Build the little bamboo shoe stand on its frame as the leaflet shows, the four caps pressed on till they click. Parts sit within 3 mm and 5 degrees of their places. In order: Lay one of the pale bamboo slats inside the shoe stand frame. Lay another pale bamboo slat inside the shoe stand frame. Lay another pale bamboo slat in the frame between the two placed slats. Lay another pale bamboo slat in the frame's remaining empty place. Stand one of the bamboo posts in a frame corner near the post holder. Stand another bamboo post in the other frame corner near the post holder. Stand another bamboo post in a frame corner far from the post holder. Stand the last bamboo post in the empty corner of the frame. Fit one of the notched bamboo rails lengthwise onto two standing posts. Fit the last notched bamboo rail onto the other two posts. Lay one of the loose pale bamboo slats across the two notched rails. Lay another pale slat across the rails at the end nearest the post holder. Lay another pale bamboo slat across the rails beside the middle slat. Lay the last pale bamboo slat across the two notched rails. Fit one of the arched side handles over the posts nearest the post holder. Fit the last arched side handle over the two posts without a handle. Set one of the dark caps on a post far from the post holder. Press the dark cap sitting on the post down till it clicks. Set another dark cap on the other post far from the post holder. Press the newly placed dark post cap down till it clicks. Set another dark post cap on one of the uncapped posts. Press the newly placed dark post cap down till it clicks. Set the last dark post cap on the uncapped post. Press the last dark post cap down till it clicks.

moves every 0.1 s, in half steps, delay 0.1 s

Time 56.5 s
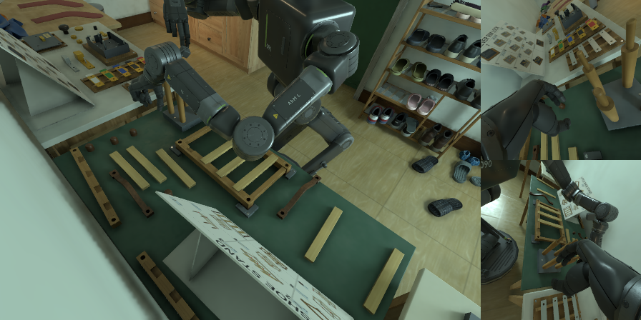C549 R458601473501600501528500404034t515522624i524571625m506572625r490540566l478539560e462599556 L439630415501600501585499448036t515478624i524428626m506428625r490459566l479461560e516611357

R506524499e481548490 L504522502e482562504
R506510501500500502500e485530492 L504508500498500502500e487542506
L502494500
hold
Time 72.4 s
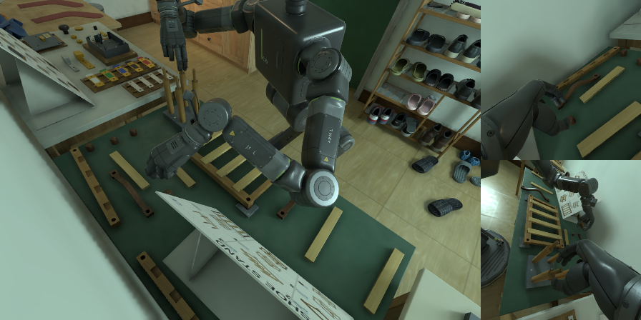C549 R458609452499600500528500404034t515522624i524571625m506572625r490540566l478539560e451608535 L459633351478597508579513560034t515478624i524428626m507429625r490460566l478461559e555626337

L480500444499460507500
L482502445499462507500
L482504445499462507500
L483504444499460507500
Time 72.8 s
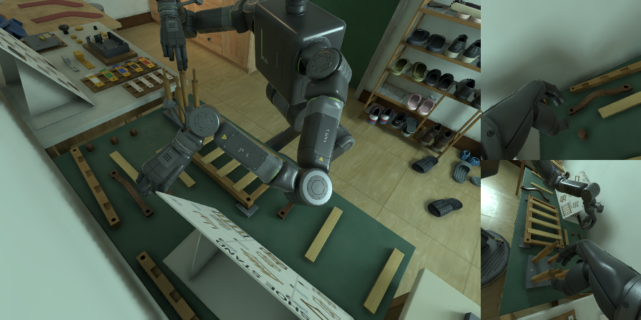C549 R458609452499600500528500404034t515522624i524571625m506572625r490540566l478539560e451608535 L454634339472596501559516579034t515478624i524428626m507429625r490460566l478461559e551626339

L486504443498460506500
L488506445498460506500
L490508444498460506500
L493508444498460506500
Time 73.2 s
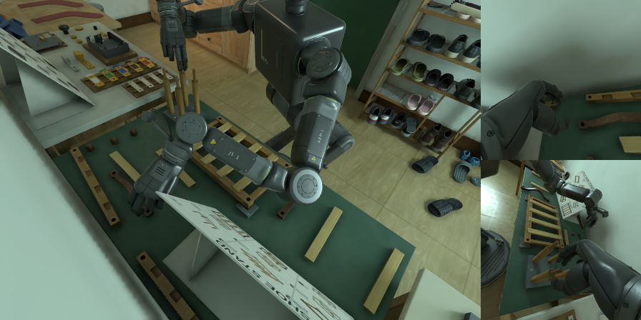C549 R458609452499600500528500404034t515522624i524571625m506572625r490540566l478539560e451608536 L451636327469595492534518592034t515478624i524428626m507429625r490460566l478461559e546628341

L497508442498460506500
L500508442498462506500
L505508442495462506500
L507506442495460506500e478494505
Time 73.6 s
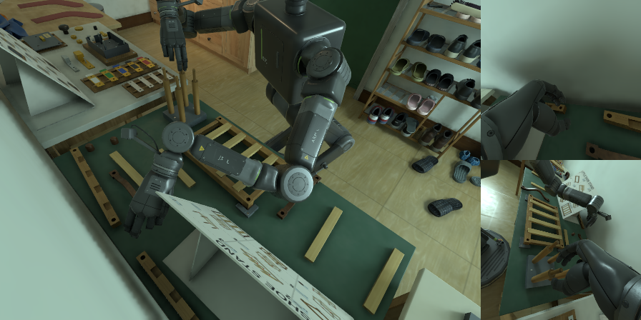C549 R458609452499600500528500404034t515522624i524571625m506572625r490540566l478539560e451608536 L451638314469593483507521598034t515478624i524428626m507429625r490460566l478461559e541628343

L512506443495460506500e479492504
L513506441496462505500
L515506446495468503500
L517504450496474502500
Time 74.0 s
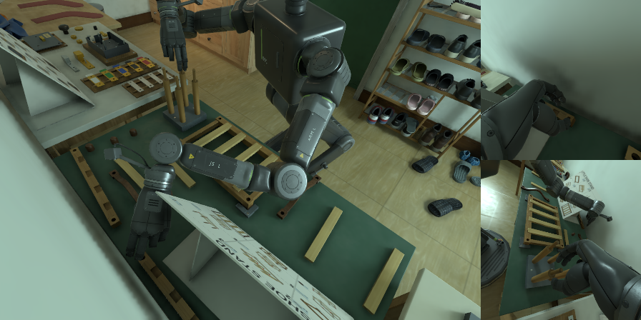C549 R458609452499600500528500404034t515522624i524571625m506572625r490540566l478539560e451608536 L453639302471592472481523595034t515478624i524428626m507429625r490460566l478461559e537627344

L514502463498484503500
R502498501 L513498474499490502500
L507498488
hold
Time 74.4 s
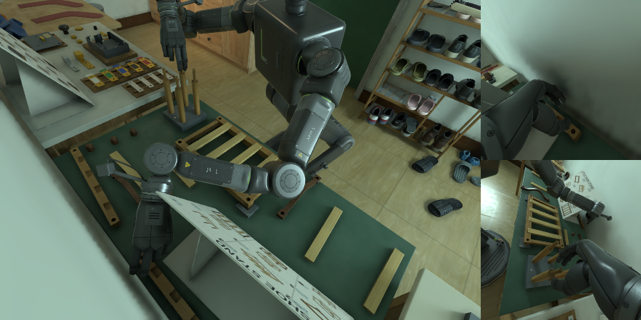C549 R458609452499600500528500404034t515522624i524571625m506572625r490540566l478539560e451608536 L456640296473591469473524593034t515478624i524428626m507429625r490460566l478461559e537626344

hold
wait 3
L502496504
hold
hold
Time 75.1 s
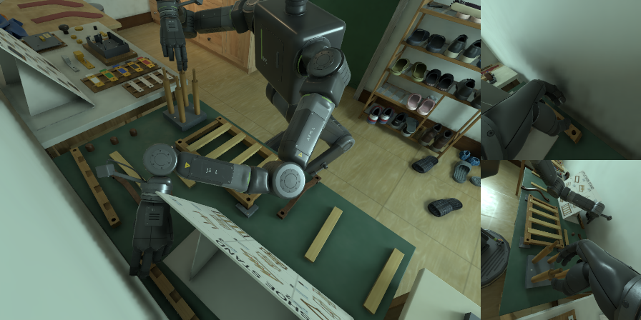C549 R458609452500600500528500404034t515522624i524571625m506572625r490540566l478539560e451608536 L455640296473591469473524593034t515478624i524428626m507429625r490460566l478461559e537626344

hold
L502512501
L502526501
L500538503
L500536503
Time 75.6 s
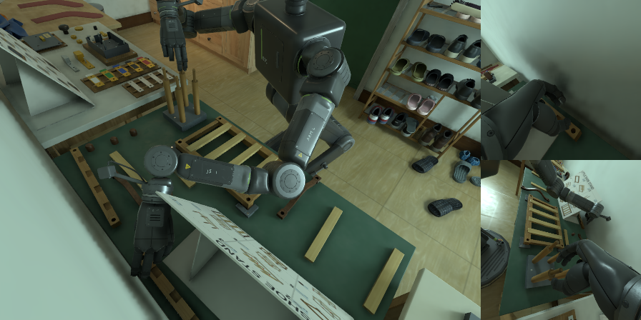C549 R458609452500600500528500404034t515522624i524571625m506572625r490540566l478539560e451608536 L456644296473591469473524593034t515478624i524428626m507429625r490460566l478461559e538628345

L502530501
L503520500
L502512501
L500508503
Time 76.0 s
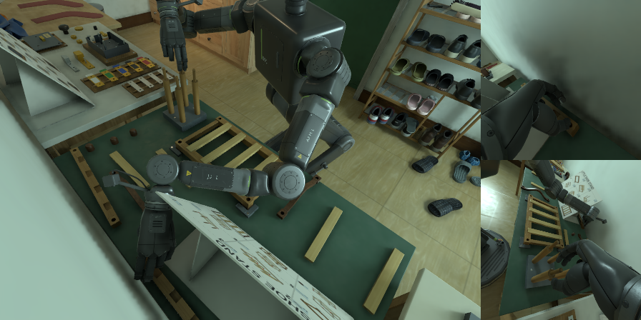C549 R458609452500600500528500404034t515522624i524571625m506572625r490540566l478539560e451608536 L455650296473591469473524593034t515478624i524428626m507429625r490460566l478461559e538630346

L498502506t500501500
L494500511
L487500520500502500500e490496503
L482498529500504500500t499503501
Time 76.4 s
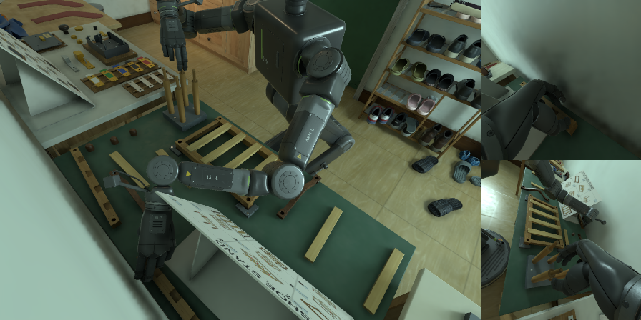C549 R458609452499600500528500404034t515522624i524571625m506572625r490540566l478539560e451608536 L454650297473591469473524593033t515476624i524428626m507429625r490460566l478461559e537630347

L476498540t500504501
L471498546500504500500t500505501
L468498551500506500500
L468498551498506499500t499505501
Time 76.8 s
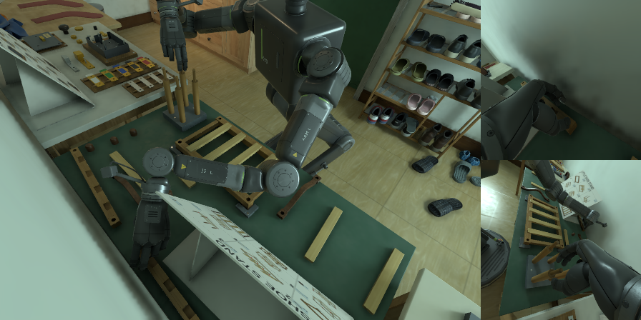C549 R458609452500600500528500404034t515522624i524571625m506572625r490540566l478539560e451608536 L449650305472591470475524594033t515476624i524428626m507429625r490460566l478461559e533631350

L469500549498506499500
L469500546500504500500
L467500548500504500500
L466500547500504500500t499505500
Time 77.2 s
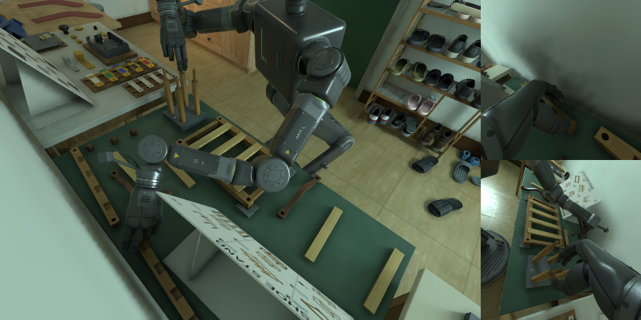C549 R458609452499600500528500404034t515522624i524571625m506572625r490540566l478539560e451608536 L443650315471591470479524595034t515478625i524428626m507429625r490460566l478461559e528631354

L466500547
L465500544500502500500e467492522
L464500546
L465500544
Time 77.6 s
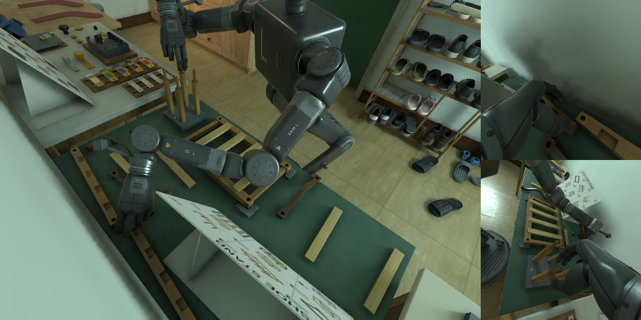C549 R458609453500600500528500404034t515522624i524571625m506572625r490540566l478539560e451608535 L436650324471591471481524595035t515478624i524428626m507429625r490460566l478461559e521630359

L464500546
L464500543500502500500
L464500543t500504501
L464500543
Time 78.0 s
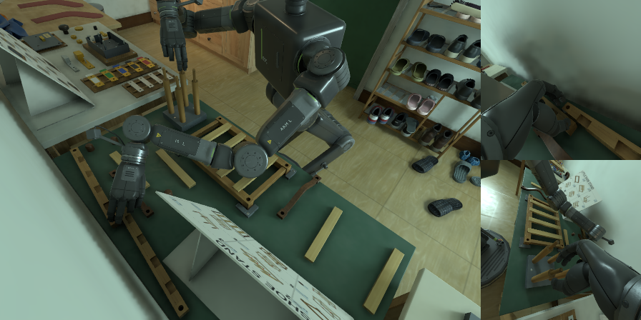C549 R458609453499600500528500404034t515522624i524571625m506572625r490540566l478539560e451608535 L428650333471591471481524595035t514478624i524428626m507429625r490460566l478461559e514629365

L464500546
L464500543
L469500536
L475500531
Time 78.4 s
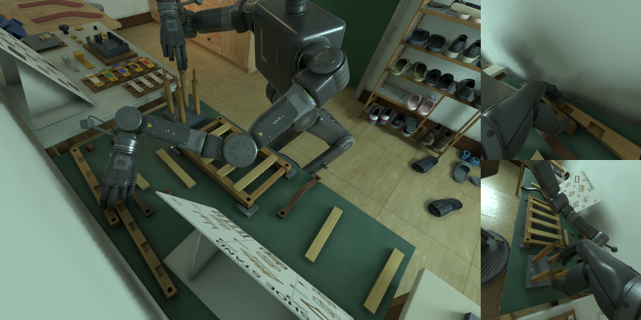C549 R458609453499600500528500404034t515522624i524571625m506572625r490540566l478539560e451608535 L421650341471591471482524595034t515478625i524428626m507429625r490460566l478461559e508626373

L483500522t501505501
L490500513t501505500
L496494505
L501486498
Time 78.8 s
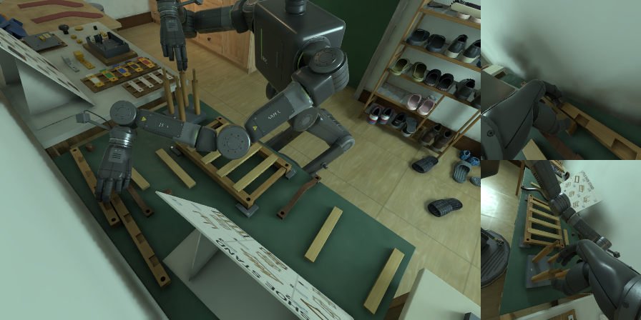C549 R458609453500600500528500404034t515522624i524571625m506572625r490540566l478539560e451608536 L417650345471591471482524595036t516479625i524428626m507429625r490460566l478461559e505624376

L502474497
L505466497t500499500e496484489
L504466498t500497500
L504470498t500496500
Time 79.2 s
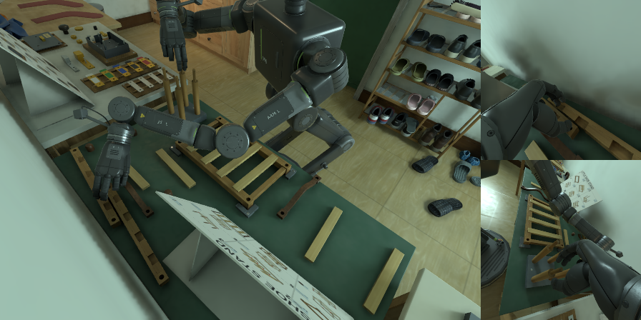C549 R458609453500600500528500404034t515522624i524571625m506572625r490540566l478539560e451607536 L417645345471591471482524595038t515482625i524428626m507429625r490460566l478461559e505622374

L503482500
hold
hold
hold
hold
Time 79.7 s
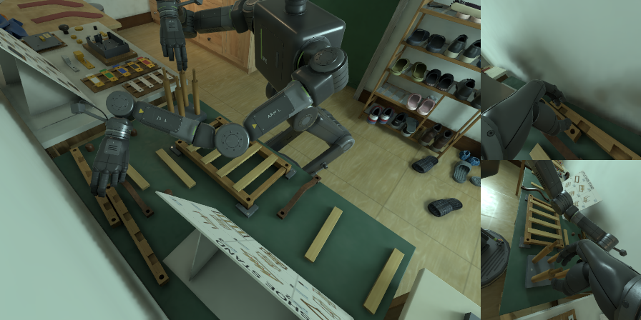C549 R458609453500600500528500404034t515522624i524571625m506572625r490540566l478539560e451607536 L417643345471591471482524595035t516478625i524428626m507429625r490460566l478461559e504621374

L502498497
hold
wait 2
R503510500
R503524500500500497500
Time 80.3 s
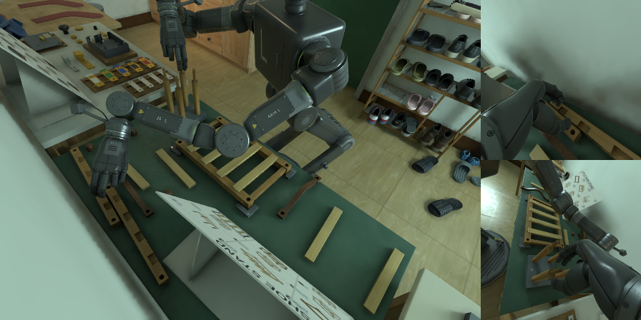C549 R458610453500600500528500404034t515522624i524571625m506572625r490540566l478539560e451608536 L417643345471591471482524595035t516478625i524428626m507429625r490460566l478461559e504621374

R503536500
R503538500 L503498500
R503532500
R503524500t500503500i500498500m500498500
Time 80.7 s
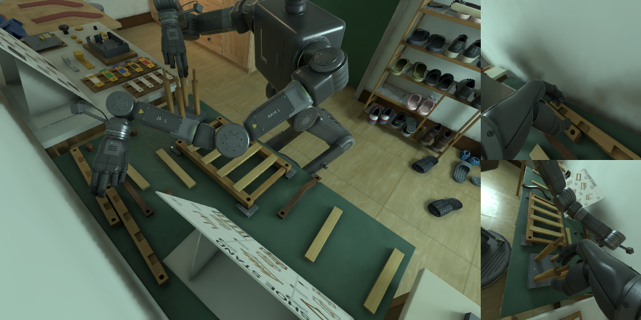C549 R458617453501600500528500404034t515522624i524571625m506572625r490540566l478539560e454612538 L418643345471591471482524595035t516478625i524428626m507429625r490460566l478461559e504621374

R501512498t500505500i500496500m500496500
R501506498i500496500m500496500
R501500498t500504500i500496500m500496500
R503500500t500504500i500496500m500496500
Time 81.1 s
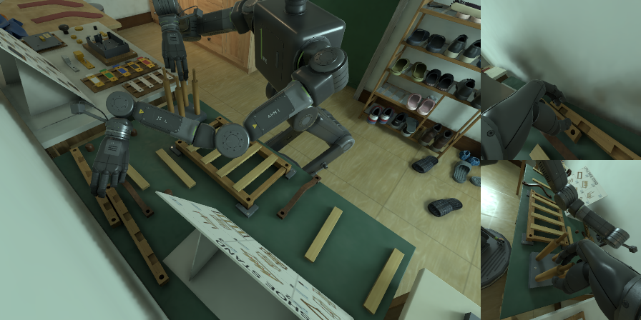C549 R458619453501600500528500404025t515527624i524567625m506567625r490540566l478539560e454613539 L418643345471591471482524595035t516478625i524428626m507429625r490460566l478461559e504621374

Rt500504500i500496500m500496500
Rt500504500i500496500m500496500
Rt500504500i500496500m500496500
Rt500499500i500495500m500496500
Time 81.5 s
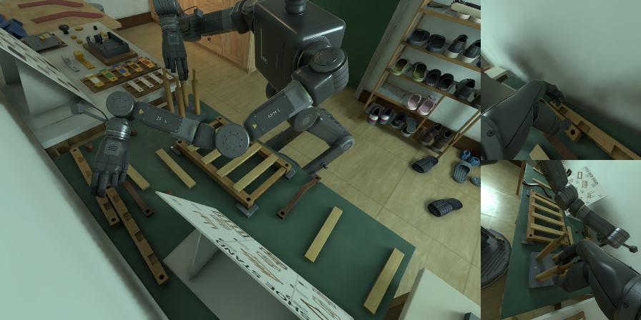C549 R458620453501600500528500404017t515530625i524563625m506563625r490540566l478539560e455613539 L418643345471591471482524595035t516478625i524428626m507429625r490460566l478461559e504621374

Rt500501500i500499500m501500500
Rt501507498i500498499m500499499r500500499l501501498
Rr500500497l501500497
Rt501508498i499497499m500497499l501500497
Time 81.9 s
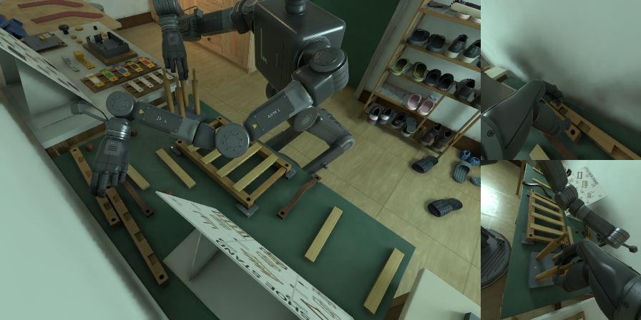C549 R458620453501600500528500404016t515531624i524562625m506563625r490540565l479539558e455613539 L418643345471591471482524595035t516478625i524428626m507429625r490460566l478461559e504621374

Rr500500497l500500497
Rr500500497e498490506
Rl500501498e495470519
Rr500501498l500501498e495454526
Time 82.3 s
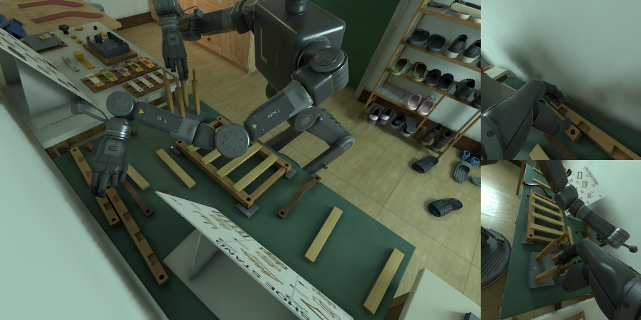C549 R458620453501600500528500404016t515532624i524562625m507562625r490540561l479539555e454611541 L418643345471591471482524595035t516478625i524428626m507429625r490460566l478461559e504622374

Re498448529
Re499450527
Re500458520
hold
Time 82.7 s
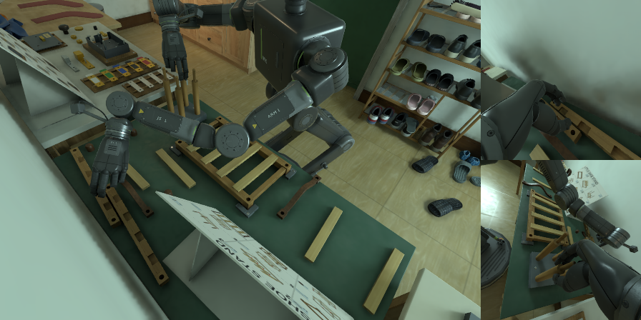C549 R458620453501600500528500404016t515531624i524562625m507562625r490541560l478540554e454601546 L418643345471591471482524595035t516478625i524428626m507429625r490460566l478461559e504622374

hold
hold
R503488500 L505496504500502500500
R503480500 L507492511501508498500
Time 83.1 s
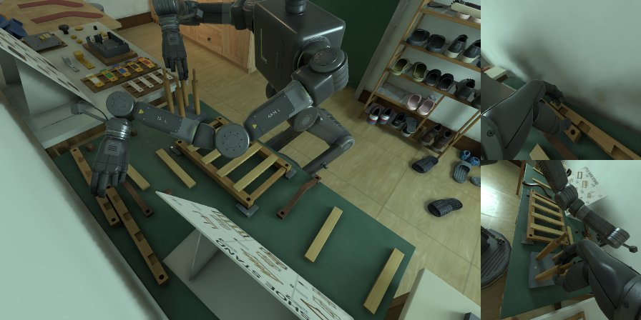C549 R458619453501600500528500404016t515531624i524562625m507562625r490541560l478540554e454600546 L418643345471591471482524595035t516478625i524428626m507429625r490460566l478461559e505622374

R503470500 L511488519502516497500
R503466500 L512482527502524497500
R506458499 L516478535504532495500
R513452500 L518476545505536494500
